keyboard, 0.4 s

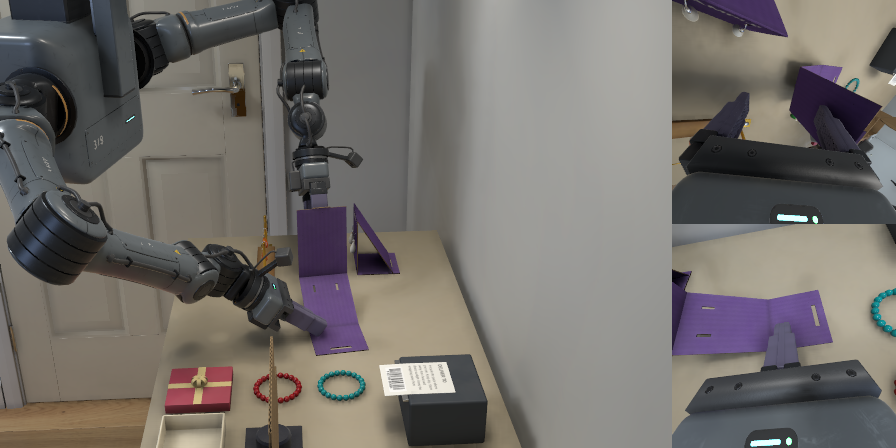R -39 778 1271, 79 60 15, 18 0 -98, 0. L -40 686 1460, 9 87 -48, 16 -49 -86, 92. Base. Camera 798, 0 42 91, 100 1 0

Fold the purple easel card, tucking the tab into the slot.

L> d9 r28 s50 i5 j1 z2
